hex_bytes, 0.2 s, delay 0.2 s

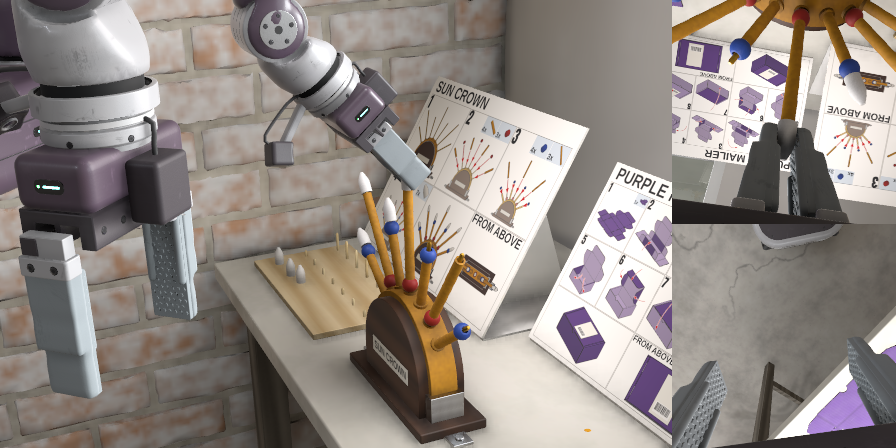R -139 243 502, 0 100 0, 38 0 92, 94. L 65 285 957, 61 76 22, -34 0 94, 13. Base. Camera 1317, -2 34 94, 100 5 0

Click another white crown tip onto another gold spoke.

8008008008008008000007F67FF7FA800800800B3D800800800
